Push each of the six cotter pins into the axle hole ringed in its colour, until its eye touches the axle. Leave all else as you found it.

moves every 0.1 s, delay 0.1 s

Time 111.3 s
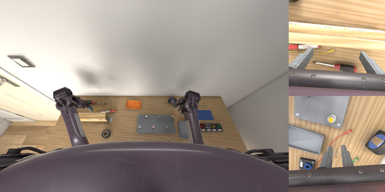C558 R574675324500600500469500595019e561625236 L390666324500600500400500500110e438624248 E500557

R541530508
R523525504
R507515501
R500507500
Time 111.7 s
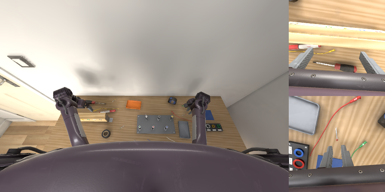C558 R592685328499600499469500595019e560624244 L389666323500600500400500500110e438624248 E500557

hold
hold
hold
hold
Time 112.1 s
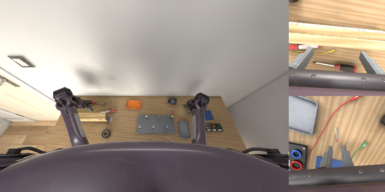C558 R593687328500600500469500595019e560624245 L390666323500600500400500500110e438624248 E500557

hold
R500503499
R500507499
R500514499
R500519499
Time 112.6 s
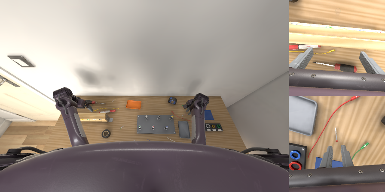C558 R593689328500600500469500595019e559624245 L390666324500600500400500500110e438624248 E500557

R500517499500501500500
R500510499
R501505499
R501503499
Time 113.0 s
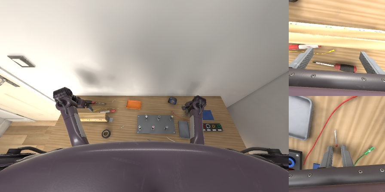C558 R593696328500600499470501595019e558624246 L390666323500600500400500500110e438624248 E500557

hold
hold
R500501499500500500481
hold
hold
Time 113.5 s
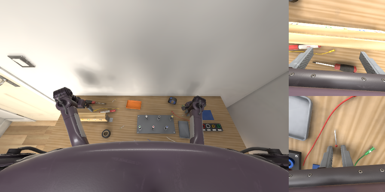C558 R593696328500600500470500595019e558624247 L390666324500600500400500500110e438624248 E500557

hold
hold
hold
hold
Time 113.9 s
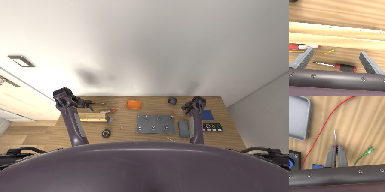C558 R593696328500600500470500595004e559624247 L390666324500600500400500500110e438624248 E500557

hold
R501495497
R500486497
R498469498
R493456495
